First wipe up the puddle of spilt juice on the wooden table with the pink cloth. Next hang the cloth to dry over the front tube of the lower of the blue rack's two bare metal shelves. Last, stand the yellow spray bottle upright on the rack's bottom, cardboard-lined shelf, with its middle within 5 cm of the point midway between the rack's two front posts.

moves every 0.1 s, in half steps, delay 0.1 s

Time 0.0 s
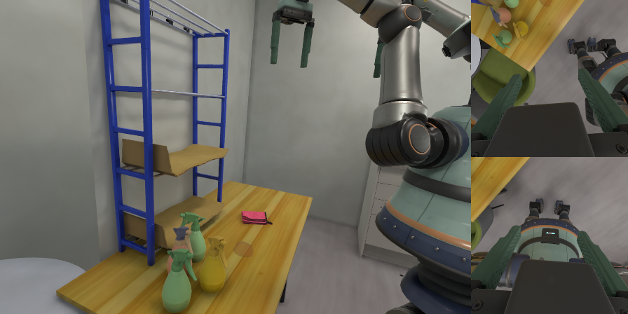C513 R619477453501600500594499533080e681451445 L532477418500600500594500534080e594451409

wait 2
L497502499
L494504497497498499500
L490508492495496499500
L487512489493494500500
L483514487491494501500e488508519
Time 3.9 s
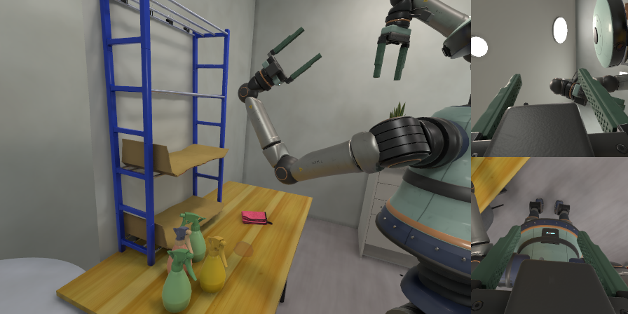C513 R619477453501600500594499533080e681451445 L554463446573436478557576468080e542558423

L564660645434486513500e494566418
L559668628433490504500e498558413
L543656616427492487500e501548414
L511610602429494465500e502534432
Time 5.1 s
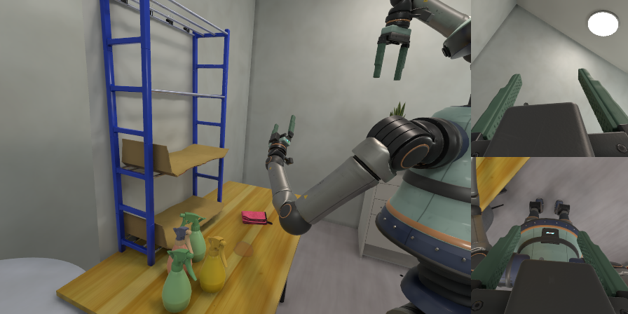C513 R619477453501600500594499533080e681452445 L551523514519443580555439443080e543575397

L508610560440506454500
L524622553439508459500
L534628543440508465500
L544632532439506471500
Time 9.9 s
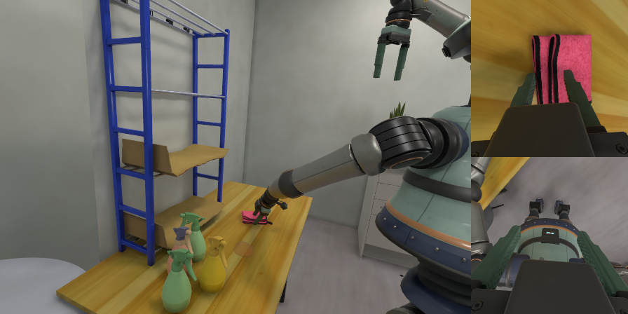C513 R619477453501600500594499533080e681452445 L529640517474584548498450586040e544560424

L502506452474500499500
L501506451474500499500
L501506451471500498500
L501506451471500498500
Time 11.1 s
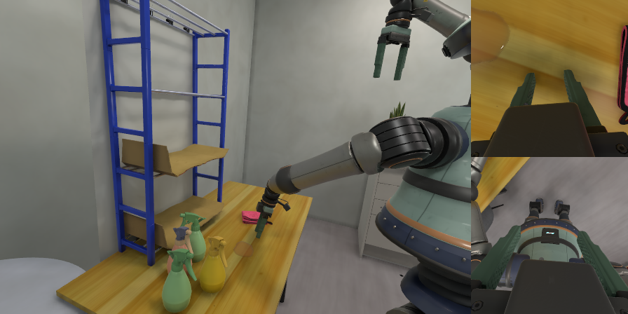C513 R619477453501600500594499533080e681452445 L530643489476597499498501600040e543557424

hold
hold
L502482520510500501500e487488498
L504462539520502502500
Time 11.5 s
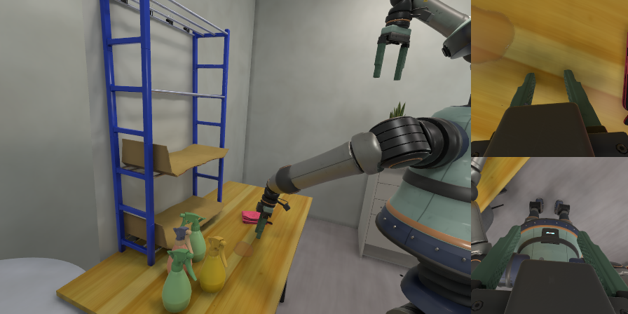C513 R619477453501600500594499533080e681452445 L530642490476597499498501600040e542556424

L506458554529502502500
L505468564535500500500
L501482569537500499500
L499492570537500499500
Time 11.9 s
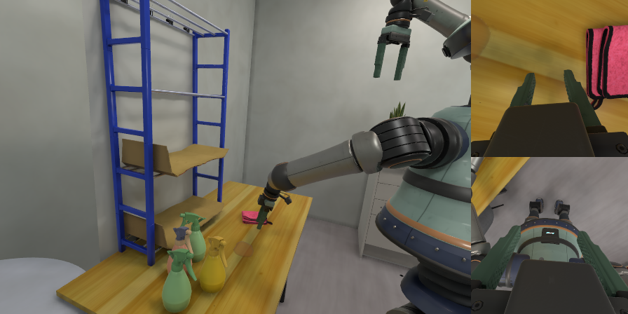C513 R619477453501600500594499533080e681452445 L531634502475595521499478597040e539555422

L500496567537500499500
L498494568538500501500
L498496564536498502500
L500502556531500501500e520510511
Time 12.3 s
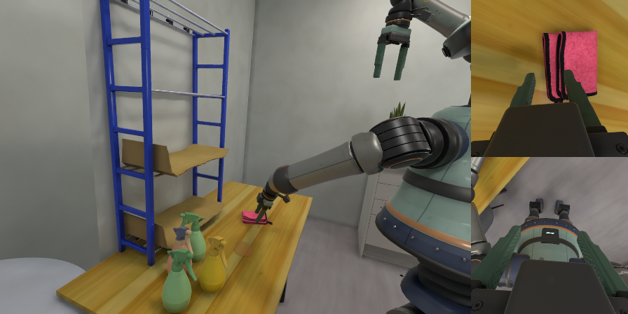C513 R619477453501600500594499533080e680452445 L531633517475585546499452588040e542558423

L500512539522500501500e521508513
L500522523513500502500
L501532509506500499500
L499530503
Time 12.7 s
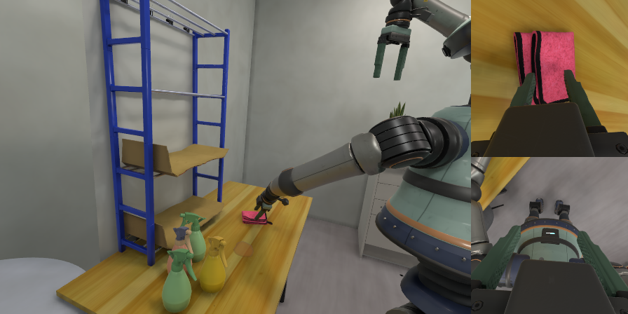C513 R619477453501600500594499533080e681451445 L531637525475578558499440580040e547560426

L499518498
L501510497
L501510497498500501500
hold
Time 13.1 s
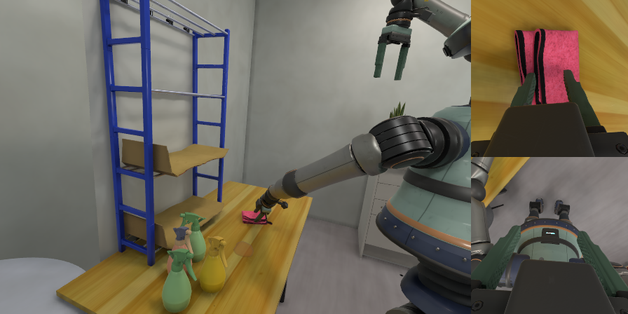C513 R619477452501600500594499533080e681451445 L531639525475577558499439580039e549561426

hold
L500512488493500500500
L500512477488500500500
L500514465481500499500
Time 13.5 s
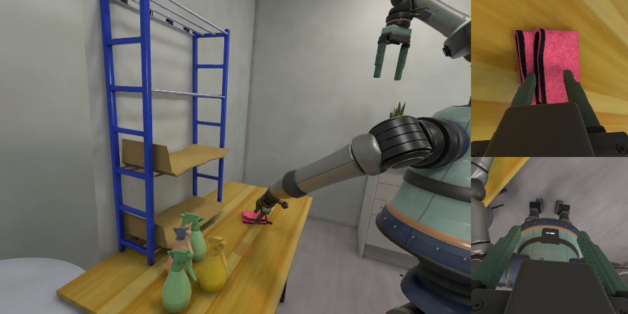C513 R619477453501600500594499533080e681451445 L531639524475579557499441581039e548561426

L500514456478500499500
L499514452474500499500
L500516449472500500500
L500516444469500499500
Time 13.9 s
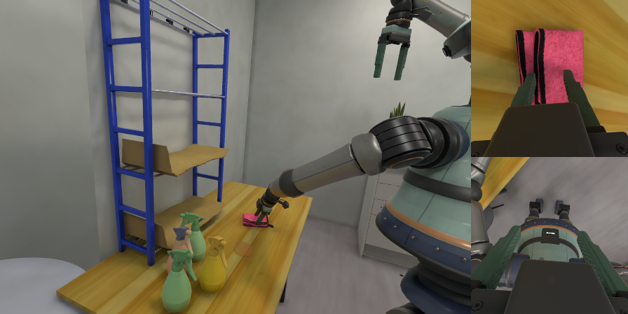C513 R619477453501600500594499533080e681451445 L531640516475586544499454589039e545559425

L499516443469500499500
L499516443469500499500
L500516440469500499500
L501516442469500499500e498492504
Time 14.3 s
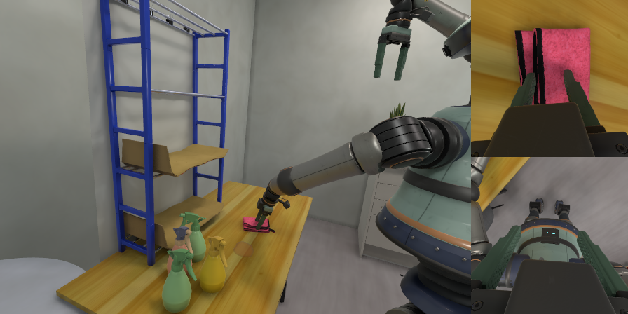C513 R619477453501600500594499533080e681451445 L531641506475594526499473596039e544558424

L499514443471500498500
L499510447474500499500
L499506452477500500500
L500504461479500500500
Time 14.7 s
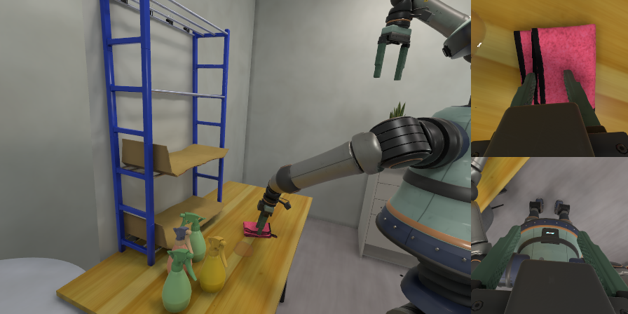C513 R619477453501600500594499533080e681452445 L532642495476597508499492600039e543557425

L500504468484500500500
L500504479490500499500
hold
hold
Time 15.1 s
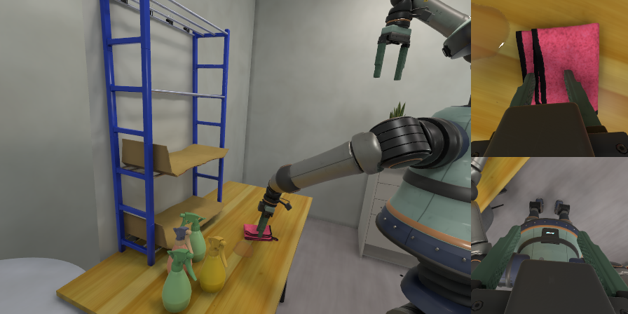C513 R619477453501600500594499533080e681452445 L532642491476597500499500600040e543557425

hold
L498504497496500500490
L498502501496500500490
L498502504498500501490
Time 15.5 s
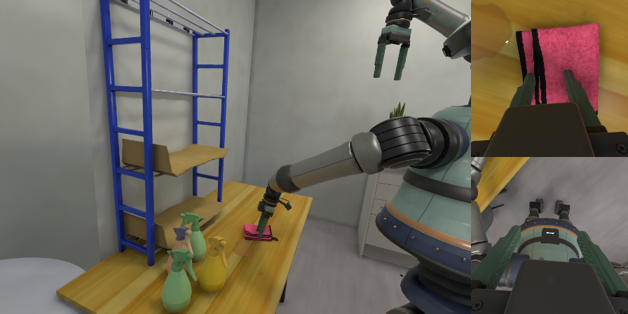C513 R619477453501600500594499533080e681452445 L532642491476597499499500600034e544557426

L500504504498500501490
L500504504498500501490
L501504506497500499490
L500504507497500499490
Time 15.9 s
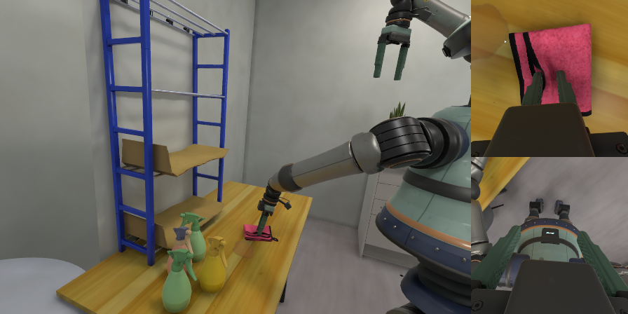C513 R619477453501600500594499533080e681452445 L531642493476597499499500600015e546556428

L500504504498500501494
L499502503500500500495
L500504500
hold
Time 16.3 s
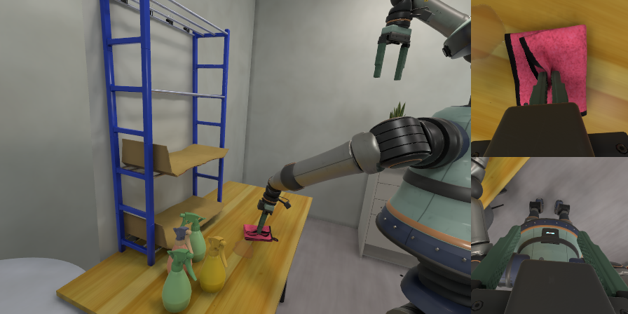C513 R619477453501600500594499533080e681452445 L531642494476597499499501600005e547556429

hold
L500504493497500499515
L501504486497500499529
L501504481500500500500
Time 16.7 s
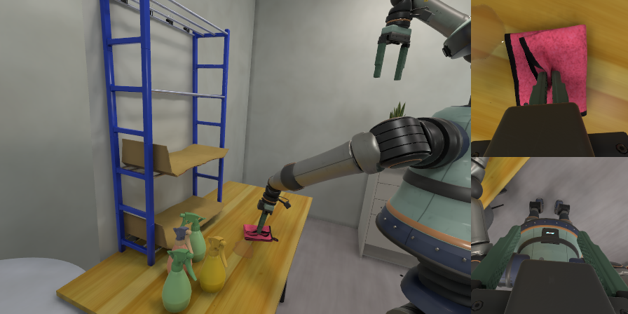C513 R619477453501600500594499533080e681452445 L531642493476597498499502600015e546556428

L501504481500500500529
L499504482
L500502484
L500502488
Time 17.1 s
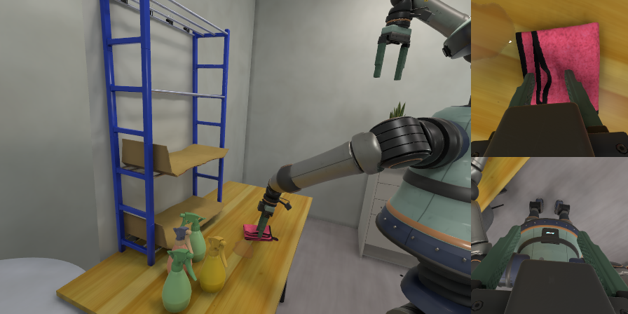C513 R619477453501600500594499533080e681452445 L531642490476597499498501600048e543557425

L500504493
hold
hold
hold
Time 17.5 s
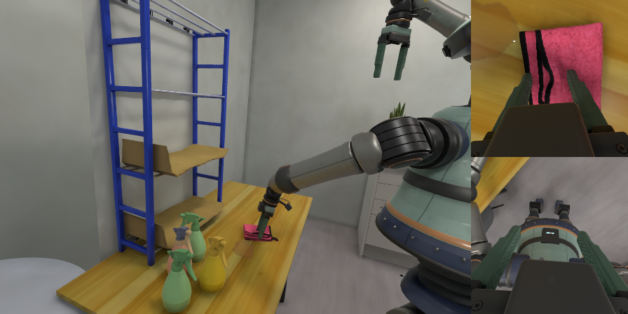C513 R619477453501600500594499533080e681452445 L531642489476597499498501600049e542557424

hold
hold
hold
hold
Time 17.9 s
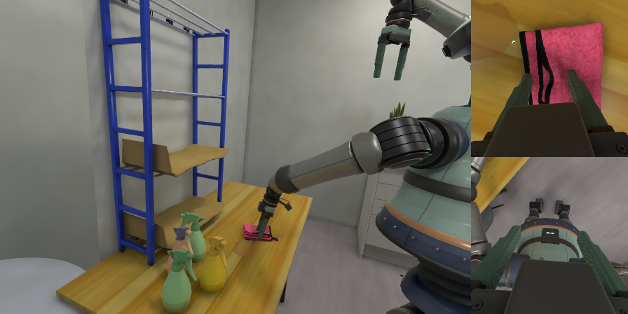C513 R619477453501600500594499533080e681452445 L531642489476597499498500600049e542557424

hold
hold
L500504500500500500491
L499504503500500500483
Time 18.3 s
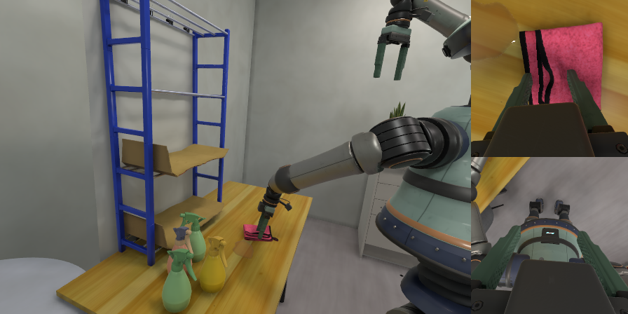C513 R619477453501600500594499533080e681452445 L531642490476597499498500600048e542557424

L500504504
L500502504497500499490
L500502507497500499490
L500504507497500499490
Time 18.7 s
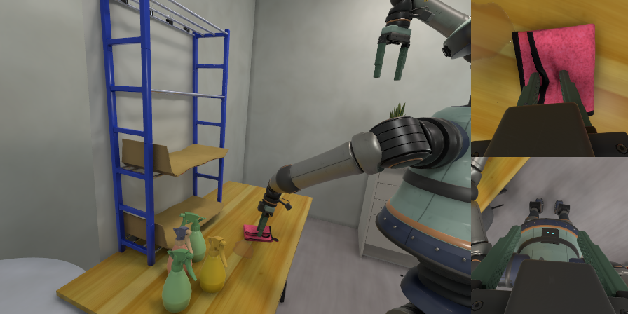C513 R619477453501600500594499533080e681452445 L531642491476597500498500600022e544557426

L500504507
L500504504500500500492
L500504507500500500492
L501504506498500501495
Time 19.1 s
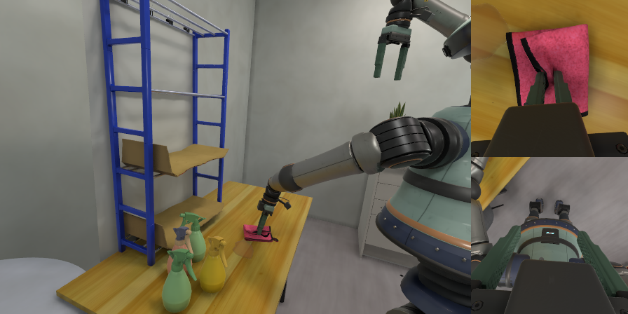C513 R619477453501600500594499533080e681452445 L531642493476597500498500600009e546557428

hold
L500504500
L500504500
hold
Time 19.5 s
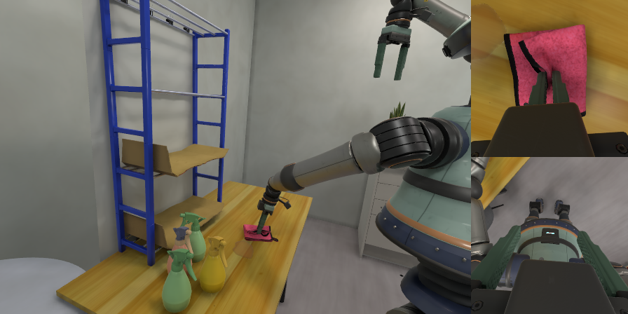C513 R619477453501600500594499533080e681452445 L531642494475597499498500600007e547557429

L498504497
L490504478
L479504457
L475504445
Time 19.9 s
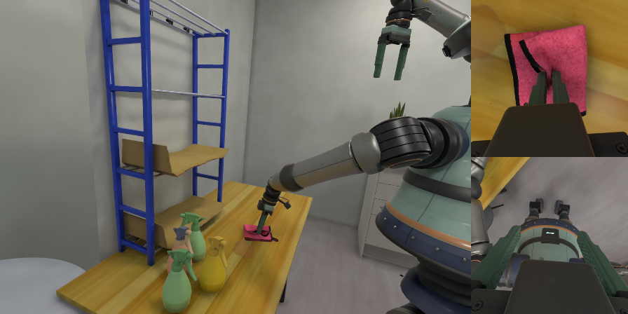C513 R620477453501600500594499533080e681452445 L530642492475597500498500600007e543557424

L474504443e454494453
L475504445497500499500
L475502445
L475504445
